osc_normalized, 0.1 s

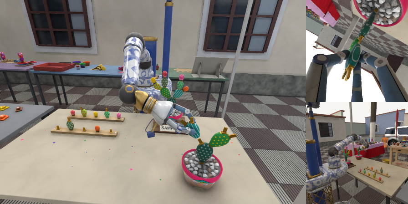R 695 271 213, 18 92 -36, -98 18 -3, 10, tips 0 -25 146, 5 4 145, -6 4 145. Base. Camera 1150 179 506, -91 -9 -41, -11 99 2

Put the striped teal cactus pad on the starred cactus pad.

[0.003, 0.005, -0.007, -0.003, 0.005, 0.000, 0.84, 0.000, 0.000, 0.000, 0.000, 0.000, 0.000, 0.000, 0.000, 0.000, 0.000, 0.000, 0.000]
